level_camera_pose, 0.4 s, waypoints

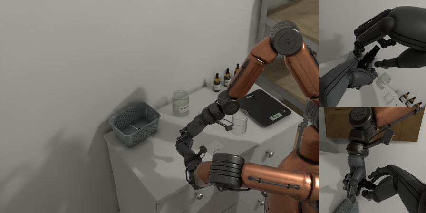R 36 1160 1160, -53 76 38, -63 -5 -78, 32, tips 12 17 105, 20 61 106, 5 62 105, -8 34 55. L 56 1201 1208, 37 1 93, 93 0 -37, 0, tips 22 -54 89, 17 -34 56, 2 -30 52, -8 -29 47. Camera 2218, -3 66 75, 100 5 0
R509790540447576538437495422032t500500500i500500500m500500500r500500500 L514800552537501593593500463000t500500500i500500500m500500500r500500500

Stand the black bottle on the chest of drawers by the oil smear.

R509789540477588541413500451032r500500499 Lt501484486i500498493m500495497r500496497
